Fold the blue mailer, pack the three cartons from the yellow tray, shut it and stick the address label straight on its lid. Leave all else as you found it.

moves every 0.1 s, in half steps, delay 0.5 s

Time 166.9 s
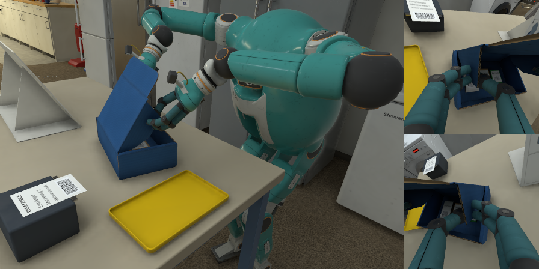C526 R452571464464567435436533569000t500491645i512507645m488508646e456523575 L481573419426567500471468590000t500509646i512492645m488494647e577525368

R499512498 L497508502
hold
hold
R500500500500500500500
hold
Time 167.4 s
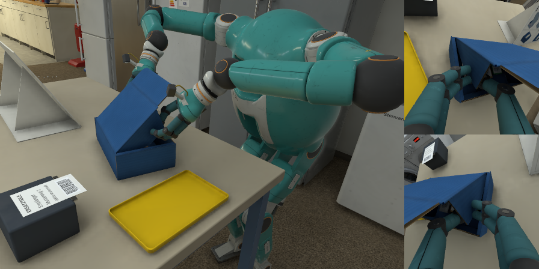C526 R453577466474570434435538566000t500491645i512507645m488508647e457523577 L482578420430570510475462589000t500509646i512492645m488494647e580526367

R499502498
hold
R500500500500500500500
hold
hold
hold
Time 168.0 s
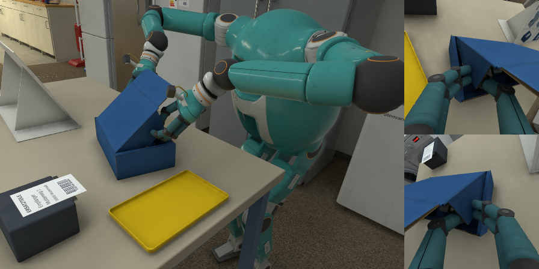C526 R453577466473570434435538566000t500491645i512507646m488508647e457523577 L482578420430570510475462589000t500509646i512492645m488494647e580526367

Rm500490496
Rt500507497i500497499m500495498
Rt500499500i500500501m500501500
Rt500498500i500502500m500502500
Rt500497500i500503500m500503500
Rt500497500i500504500m500504500
Rt500492500i500509500m500510500
Rt500489499i500516500m500515499
Rm500514499
Rt500495500i500506501m500507500
